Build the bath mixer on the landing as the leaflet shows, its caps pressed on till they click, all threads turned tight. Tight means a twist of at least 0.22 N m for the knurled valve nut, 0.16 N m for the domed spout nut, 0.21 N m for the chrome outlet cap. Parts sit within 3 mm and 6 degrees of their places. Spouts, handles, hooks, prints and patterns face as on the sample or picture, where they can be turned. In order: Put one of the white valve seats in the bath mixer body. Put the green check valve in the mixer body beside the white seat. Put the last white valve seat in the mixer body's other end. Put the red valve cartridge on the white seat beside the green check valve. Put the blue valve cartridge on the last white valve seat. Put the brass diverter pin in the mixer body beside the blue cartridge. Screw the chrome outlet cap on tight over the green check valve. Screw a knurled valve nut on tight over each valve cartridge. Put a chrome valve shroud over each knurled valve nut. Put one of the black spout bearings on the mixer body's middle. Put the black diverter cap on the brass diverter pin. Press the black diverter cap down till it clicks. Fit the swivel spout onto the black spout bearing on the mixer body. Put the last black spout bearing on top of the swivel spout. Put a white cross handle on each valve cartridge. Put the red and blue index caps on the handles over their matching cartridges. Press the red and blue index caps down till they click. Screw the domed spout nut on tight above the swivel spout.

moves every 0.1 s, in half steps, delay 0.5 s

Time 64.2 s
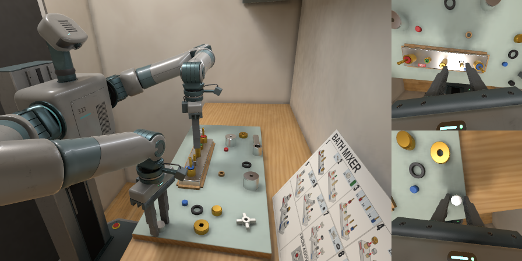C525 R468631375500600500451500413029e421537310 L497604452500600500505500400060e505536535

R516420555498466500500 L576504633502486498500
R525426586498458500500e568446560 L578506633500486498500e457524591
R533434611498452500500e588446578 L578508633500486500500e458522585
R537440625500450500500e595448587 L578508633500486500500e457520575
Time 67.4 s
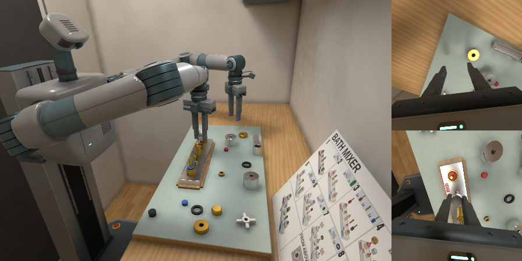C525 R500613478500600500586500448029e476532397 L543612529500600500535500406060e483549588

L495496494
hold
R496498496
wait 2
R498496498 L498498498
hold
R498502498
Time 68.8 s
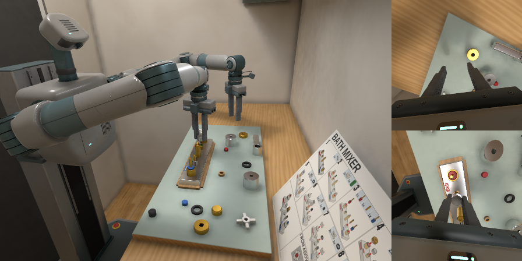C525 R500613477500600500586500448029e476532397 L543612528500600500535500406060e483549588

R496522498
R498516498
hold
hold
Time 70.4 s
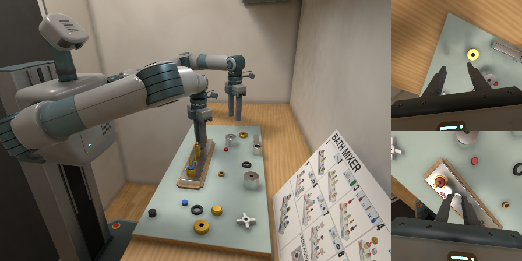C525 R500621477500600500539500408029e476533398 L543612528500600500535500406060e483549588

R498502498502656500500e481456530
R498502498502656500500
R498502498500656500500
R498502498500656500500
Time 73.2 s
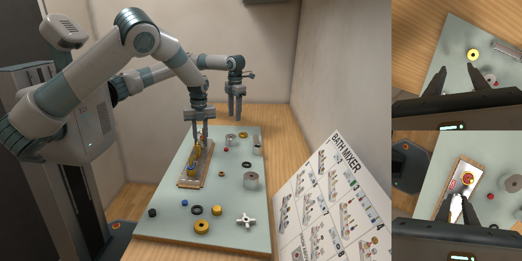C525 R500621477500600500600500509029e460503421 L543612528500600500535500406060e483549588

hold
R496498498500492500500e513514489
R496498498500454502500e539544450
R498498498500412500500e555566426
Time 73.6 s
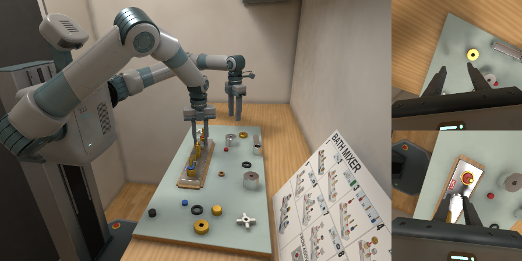C525 R500621477500600500600500508039e460503421 L543612528500600500535500406060e483549588

R500498498500376500500
R502498498500360498500
R500498500500352500500
R498498500500350500500
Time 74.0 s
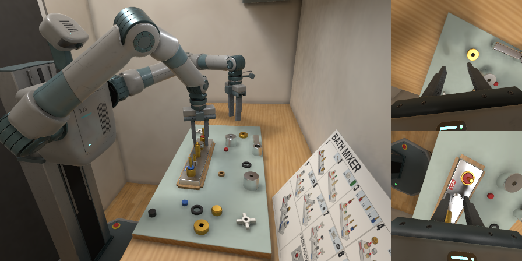C525 R499621477501600500600499510038e459503421 L543612528500600500535500406060e483549588

R498498500500350500500
R498498498500350500500
R498498498500350498500
R498498498500348498500
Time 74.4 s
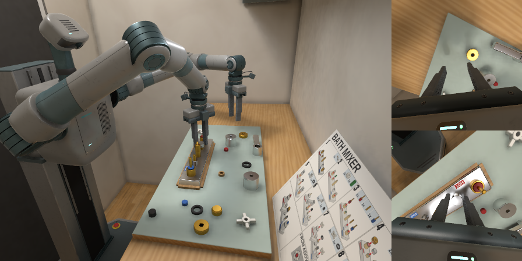C525 R500621477500600500576500565038e467512410 L543612528500600500535500406060e483549588

R498498498500348500500
R498500498500348500500e516548482
R498500498500348500500
R498500498500348500500
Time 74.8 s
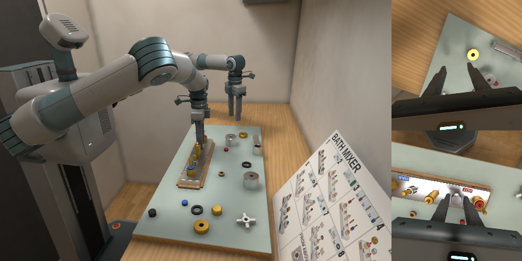C525 R499621477500600500507500600038e471520404 L543612528500600500535500406060e483549588

R498498498500348500500
R496498498500348500500
R498498498500348498500
R498498500500348498500e510534495
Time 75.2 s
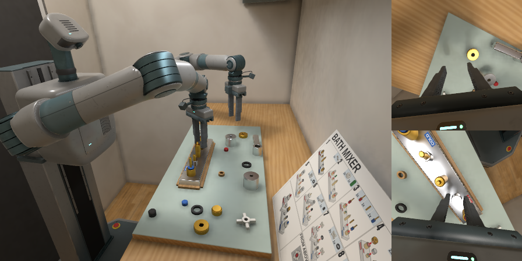C525 R500621477500600500433500574038e474527400 L543612528500600500535500406060e483549588

R498498498498348498500
R498498498498348500500
R498498498498348500500
R498498498500348500500
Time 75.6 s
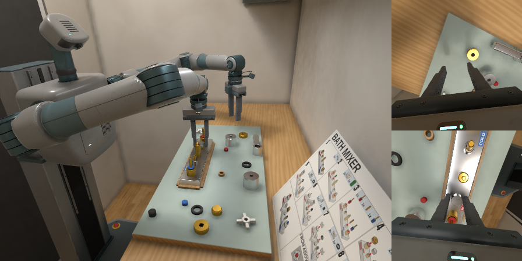C525 R499621477500600500400500503038e476534397 L543612528500600500535500406060e483549588

R498498498500348500500
R498498498500356500500
R498500498500394500500
R498500500500436500500e503510506
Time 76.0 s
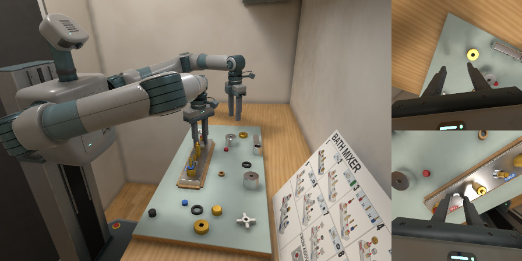C525 R499621477501600500428501431038e477538396 L543612528500600500535500406060e483549588

hold
hold
hold
R498498498500500498483
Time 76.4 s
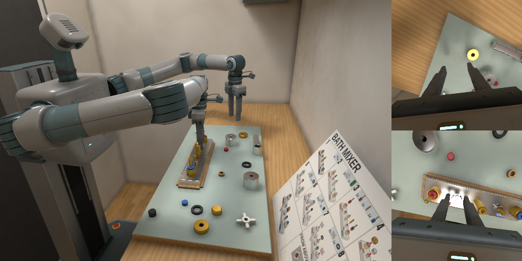C525 R500621477500600500498500400038e478544395 L543612528500600500535500406060e483549588

hold
hold
hold
R496498498500508500500
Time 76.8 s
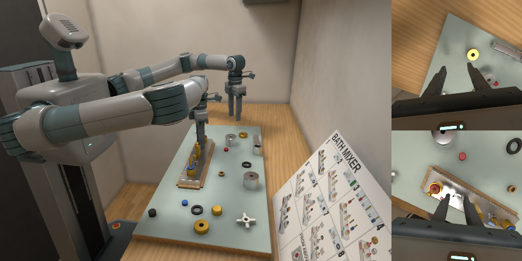C525 R500622477500600500517500401038e479544395 L543612528500600500535500406060e483549588

R496498498500544500490
R496498498500586500500
R496498498500622500500
R496498498500640500500
R496498498502648500500e495474509
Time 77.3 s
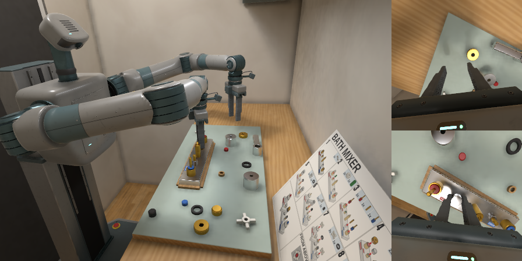C525 R500622477501600500517500401029e478544395 L543612528500600500535500406060e483549588

R496498498502650500500
R496498500502650500500
R498498500502650500500
R498498500502650500500
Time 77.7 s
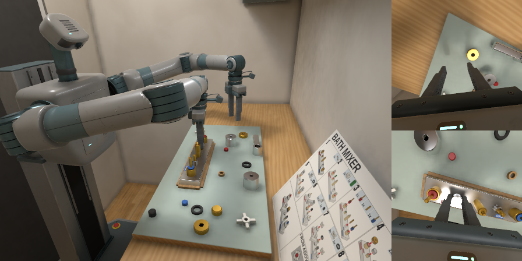C525 R500622477501600500492500400029e478543395 L543612528500600500535500406060e483549588

R498498500502652500500e491466513
R498498500502652500500
R498496500502652500500
R498496500502650500500
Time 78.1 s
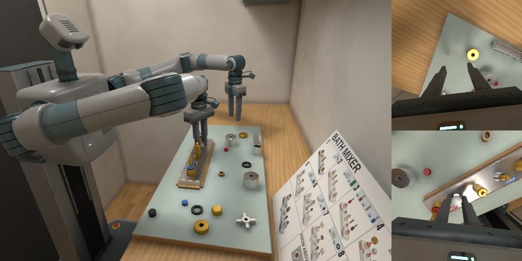C525 R500622477501600500419500442029e477538396 L543612528500600500535500406060e483549588

R498496500502650498500
R498496500502650498500
R498496500502652500500
R498496500502652500500e484458526
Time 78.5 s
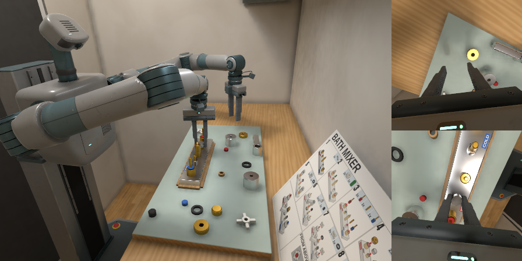C525 R500622477500600500401500517029e476533398 L543612528500600500535500406060e483549588

R498496498502652500500
R498496498502650500500
R498496498502650500500
R498496498500650500500
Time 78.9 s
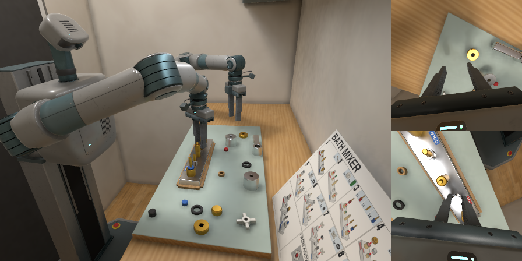C525 R499622477500600500443500582029e474528400 L543612528500600500535500406060e483549588

R498496498500652500500
R498496498500652498500
R498496498500652498500
R498496498500650498500
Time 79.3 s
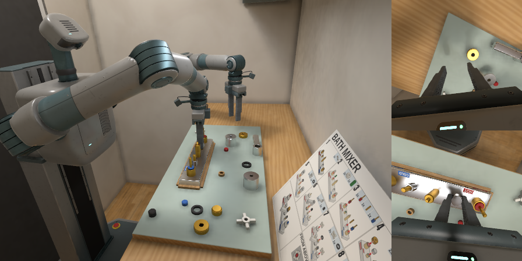C525 R499622477500600500519500598029e471521404 L543612528500600500535500406060e483549588

R498496498500644498500
R498496498500606498500
R498496498500564498500
hold
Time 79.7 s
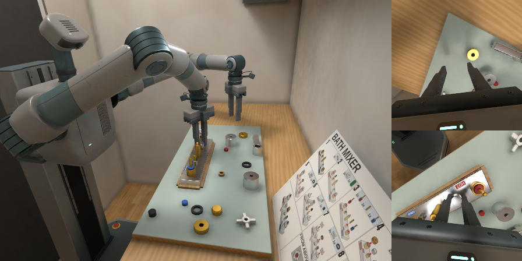C525 R499622477500600500583500556029e468513409 L543612528500600500535500406060e483549588

hold
hold
hold
R498496498500500498510
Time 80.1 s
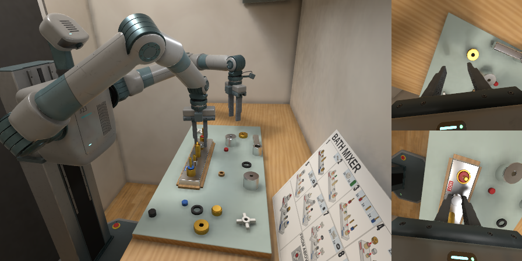C525 R500622477500600500599500484029e463506416 L543612528500600500535500406060e483549588

hold
R498496498
R498498498500500500500
R498498498500492500500
